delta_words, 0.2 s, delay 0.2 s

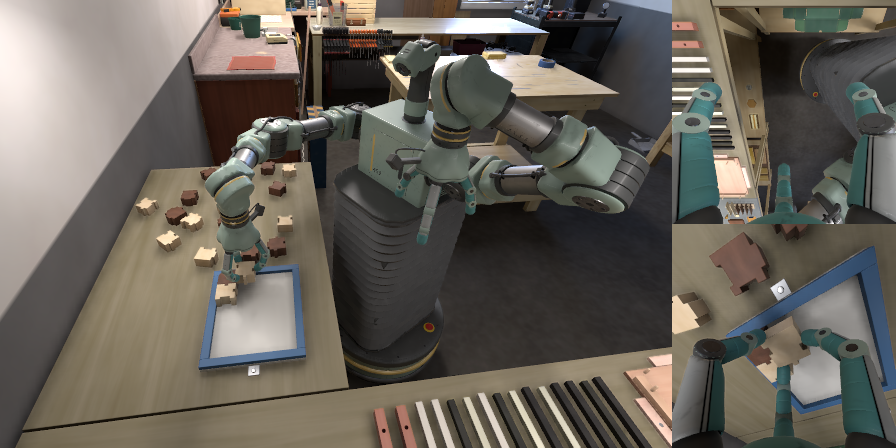R -209 634 583, -3 100 1, 60 2 -80, 47, tips 0 -32 147, 26 15 147, -28 16 146. L 195 412 534, 0 100 0, -62 0 79, 142, tips 0 82 147, 71 -41 147, -71 -41 147. Base. Camera 703, 2 64 76, 100 -3 0

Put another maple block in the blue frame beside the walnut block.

R left 1 down 7 away 1 tipright 1 close 15t500512496i490493497m513489494 L right 0 tipaway 0 B500500500
